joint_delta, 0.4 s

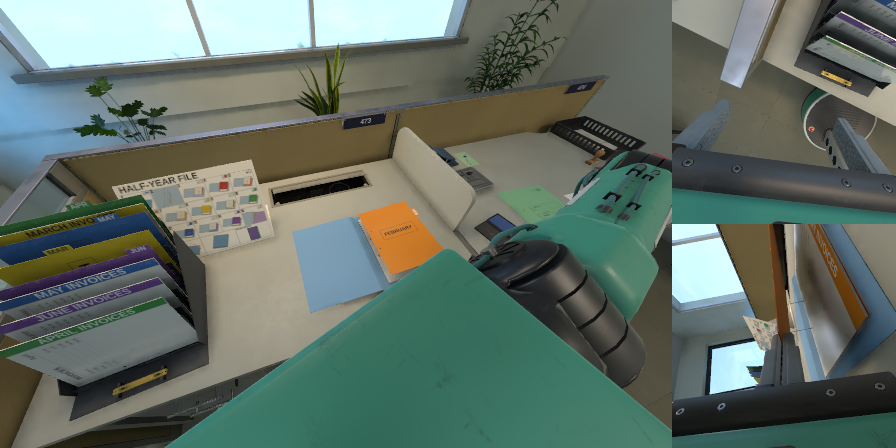R joints 24 88 -118 97 73 86 -100, 246 -551 74, 95 31 -9, -8 -4 -100, 0. L joints -13 110 19 101 110 -91 17, 481 536 434, 0 0 -100, 0 -100 0, 110. Torso joints 683. Base. Head -34 50. Camera 116 -44 720, 53 -36 -77, -56 -83 0

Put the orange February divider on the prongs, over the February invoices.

R500516505529512446545501 B500500500
